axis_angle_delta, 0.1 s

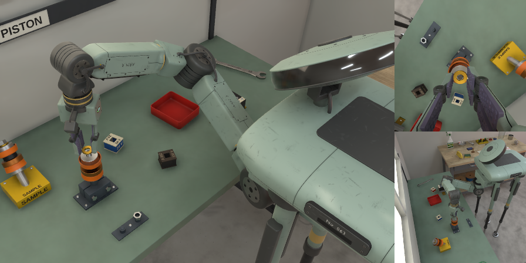R 581 289 196, 0 0 -100, 76 65 1, 25. Base. Camera -133 660 978, 50 -53 -69, -70 -71 4

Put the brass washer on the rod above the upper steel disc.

position: 0.2 -0.2 -0.1; gripper: 1.8
base: 0.0 0.0 0.0
